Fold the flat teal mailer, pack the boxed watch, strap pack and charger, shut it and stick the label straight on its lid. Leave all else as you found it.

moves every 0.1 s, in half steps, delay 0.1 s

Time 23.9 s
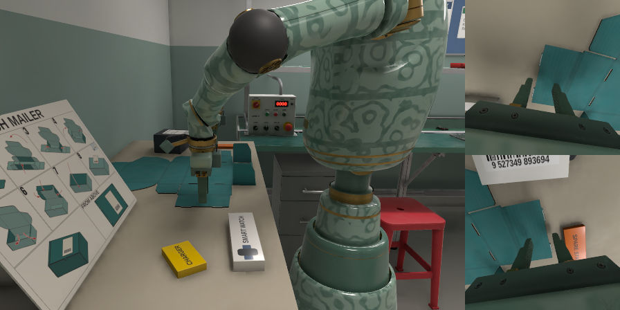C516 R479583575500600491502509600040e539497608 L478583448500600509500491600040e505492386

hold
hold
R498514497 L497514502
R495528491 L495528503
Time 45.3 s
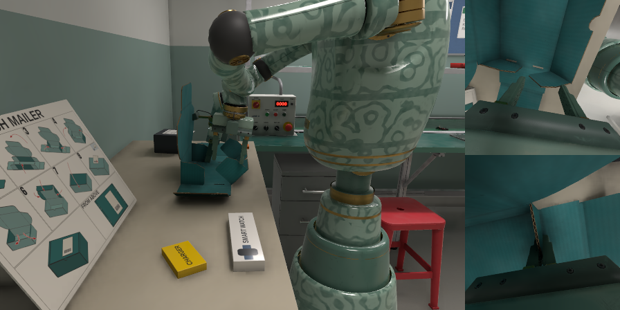C516 R474587537474597501502500600004e526508593 L492568481488599501599512495067e495489412

L456504504499500487500
L456508504500500488500
L456512504499500494500
L460516502
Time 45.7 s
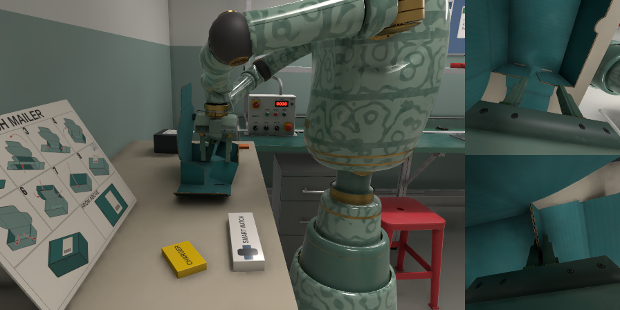C516 R474587537474597501502500600004e526508593 L484569482499600500600501495059e495490414

L473516502500500500500
L488514500
L496514500
L500518500
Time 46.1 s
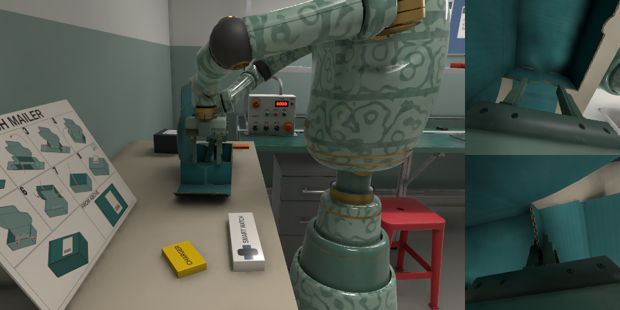C516 R474587537474597501502500600004e526508593 L478571482500600500600500495059e496492416

hold
hold
R498516501500500500516
R498510501
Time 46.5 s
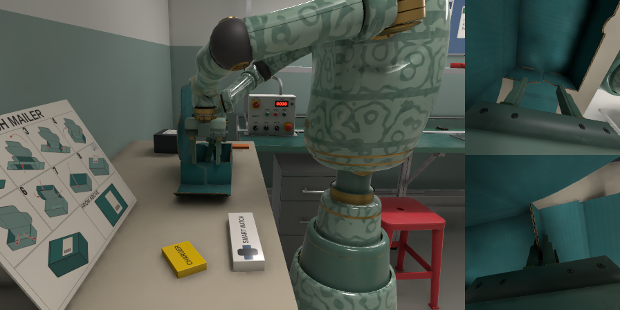C516 R474587537474597501502500600004e526508593 L478571482500600500600500495058e496492416

R499510498
R500504496500500496529
R502476499498502476500
R505446501498502460503
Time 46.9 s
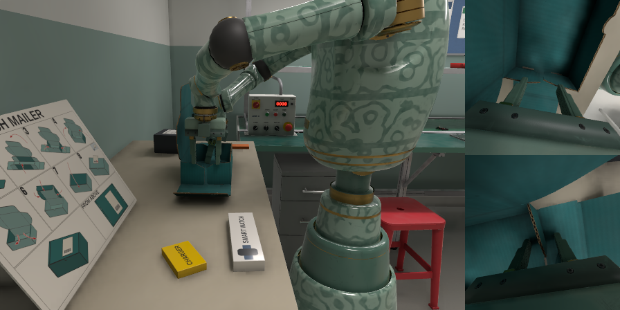C516 R475587538478597501502499600048e526508593 L478571482500600500600500495058e496492416

R527446494500500463500
R545470481500500477500
R533488460500500488500
R512490449
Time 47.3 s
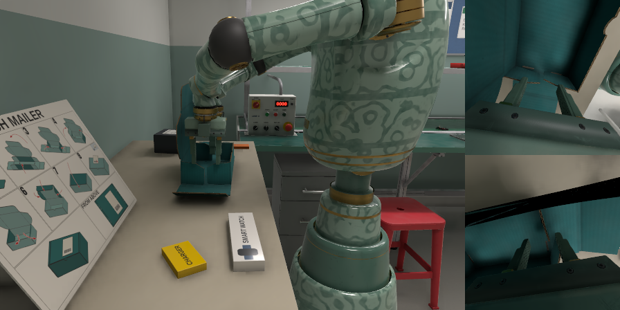C516 R480577535499600500502500600050e521502592 L478571482500600500600500495059e496492416

R501460469
R498430504498500501490
R496440546495500503500 L503516501
R496472576489502504481 L502516499498498501500
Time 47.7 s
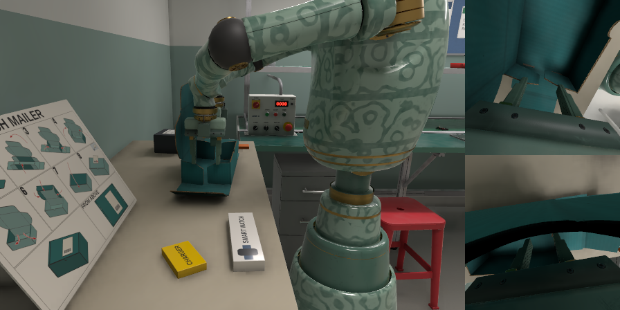C516 R481567532499600499502501600040e519499591 L478571482500600501600500495059e496492416

R494492589487502505500
R494502594488500507493
R494508594488500507500
R496512593486502508500
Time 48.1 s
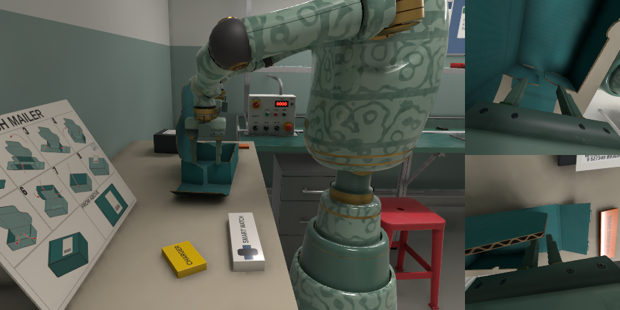C516 R480566551494599490502510599017e531495605 L478571483500600501600500496059e496492416

R496520590486502508500
R497532587486500508483
R499542582486500508500
R501546573488502507500
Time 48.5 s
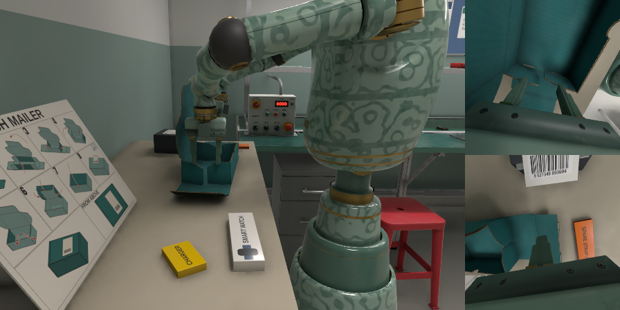C516 R479571571488597479502521598000e545493613 L478571483500600501600500496059e496492416

R502530543493500504500
R499510514
hold
hold
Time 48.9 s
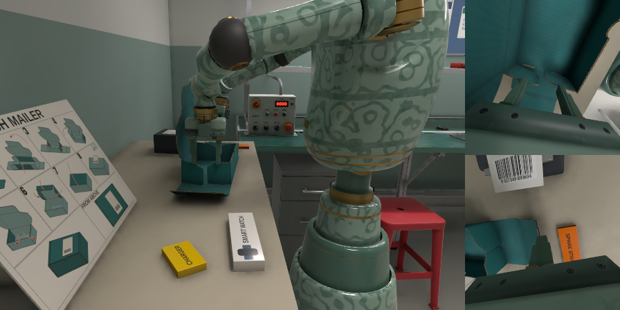C516 R479576579485596474502526597000e549494615 L478571483500600501600500496059e496492416

hold
hold
R501500497
hold
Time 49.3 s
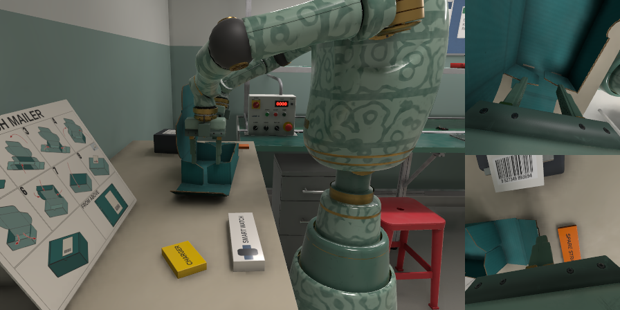C516 R479576579486596475502526597000e549494615 L478571483500600501600500496059e496492416

R499500498
hold
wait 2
R513516499500504500500
R530534499500510500500
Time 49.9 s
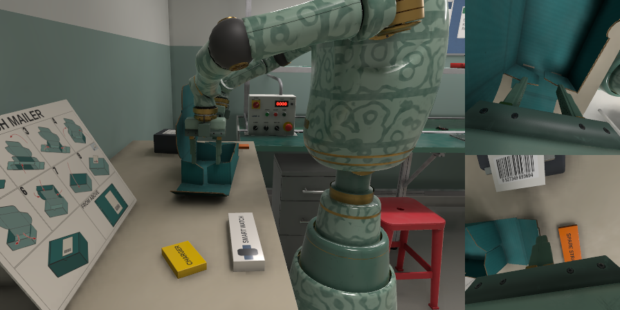C516 R479577578485596475502526597000e549494615 L478571483500600501600500496059e496492416

R534542499500510500500
R532538495498510501500
R516524479495506503500
R497510463490504503500
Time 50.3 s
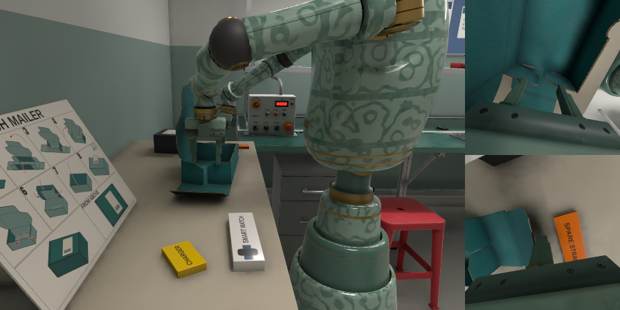C516 R486585578483595475509527596000e553495615 L478571483500600501600500496059e496492416

R489504453489502504500
R487504441487500505500
R487498445490500506500
R487488454491502508500
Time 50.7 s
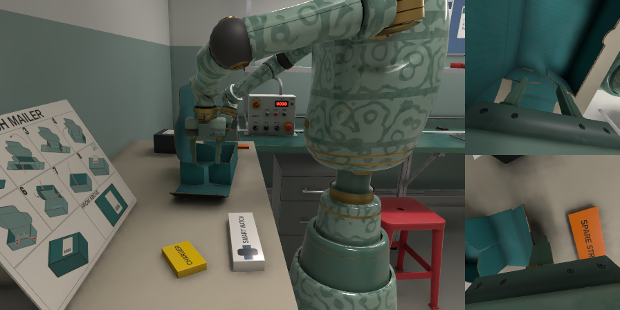C516 R485584571479592469510534594000e553497615 L478571483499600500600501496058e496492416

R489480465492502509500
R489472469492502509500
R487464470493504508500
R485454470494504510500e501482506
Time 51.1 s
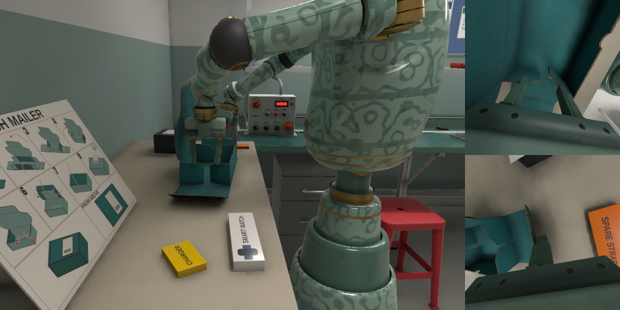C516 R483579564472589463509540591000e554496615 L478571482500600500600500496059e496492416

R485450462497502511500
R484450452499502510500
R482458445501504509500
R482464441501504509500 L503516498500500500497
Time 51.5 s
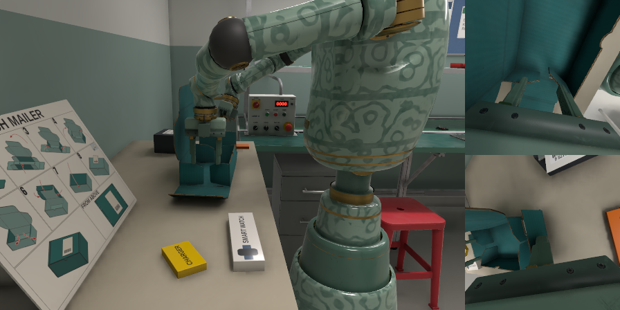C516 R481569555466586463509542590000e553493616 L478571482499600500600501496060e496492416

R485474437507502505500
R488484440516502500540
R491496461522500499540
R494506485527500498540
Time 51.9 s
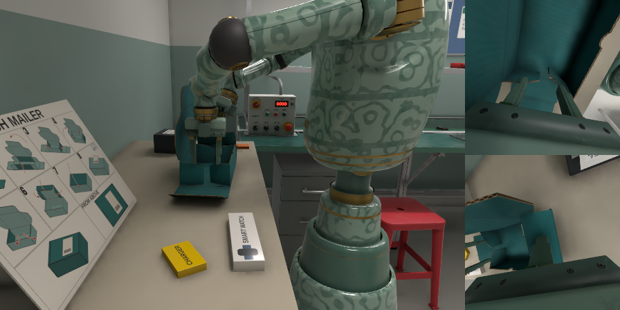C516 R479564543463588471509535593011e547497613 L478571482500600500600500496058e496492416

R496506498518500499540
R496502500507500500540
R497500502503500501523
R498500501
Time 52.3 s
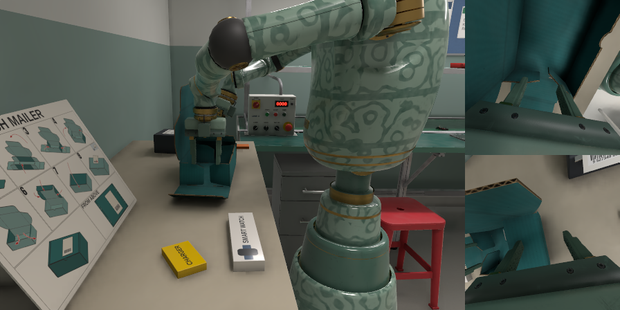C516 R478565542464591480509525597089e542499609 L478571482500600500600500496058e496492416

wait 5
R498502501
hold
hold
R497516483487500501491
R494530466473500502470
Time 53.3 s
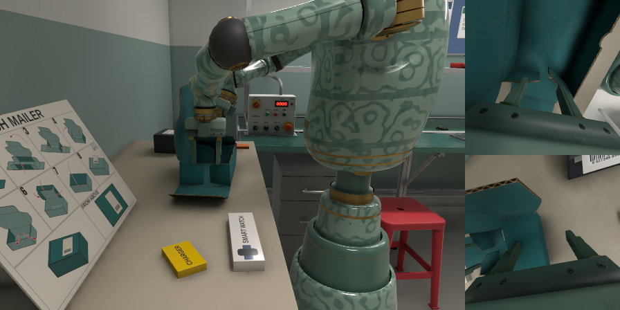C516 R478564542464591480509524597089e542499609 L478571482500600500600500496058e496492416

R495536459474500503500
R495538464485500502496
R491536477506502503500
R490530494524502505490
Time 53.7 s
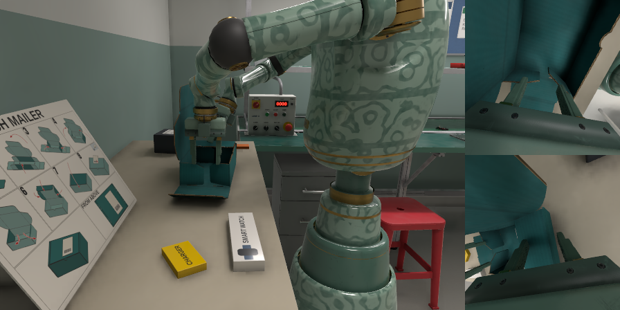C516 R477571535462586466509540591057e542504608 L478571482500600500600500496058e496492416

R490528506532504507500
R487536514536504510484
R486546520539504508500e474528467
R485556530541504504476
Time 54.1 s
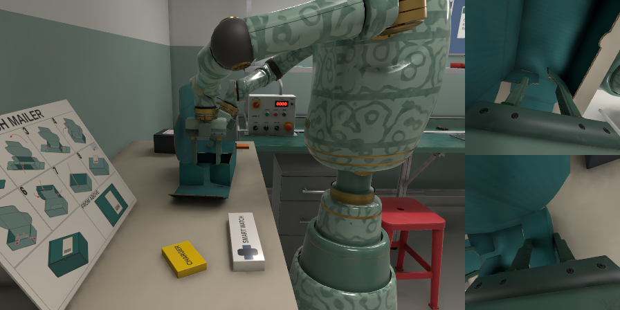C516 R477573533456588481508525597043e539509603 L478571482499600500600501496056e496492416

R492504502496500498500 L492504502499500498500
R492506502
hold
R500508500507500500505 L502504499
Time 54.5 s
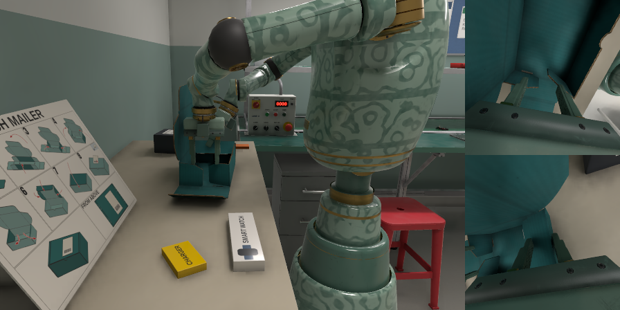C516 R476572534455587481508525596038e539508604 L477571483501600500600499496058e495492416

hold
hold
hold
hold
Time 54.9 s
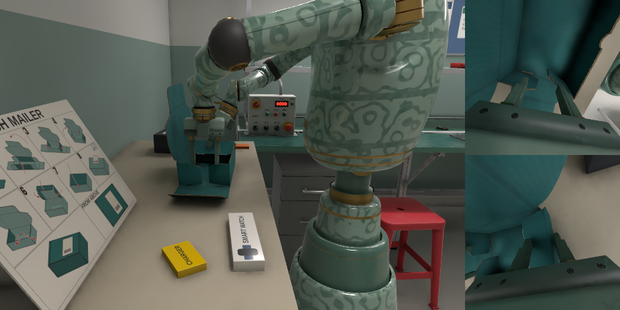C516 R476573533455587482507524597043e538509603 L477571482501600500600499496057e495492416

hold
L520484507501500502496
L541468515501502502500
L561474522499502503495
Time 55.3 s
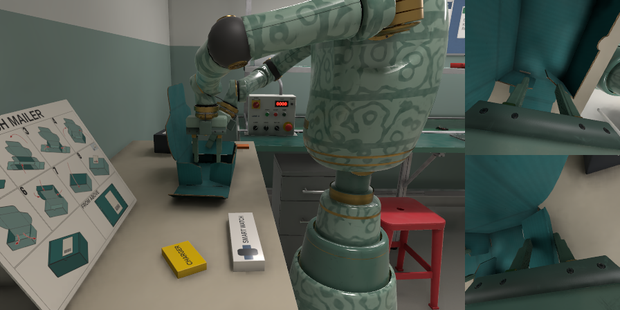C516 R476573533455587483507523597043e538509603 L480569483500600501600500496053e495491416

L573494527498502501500
L564514523500502500495
L548528519500502500500
L526540508500502500495
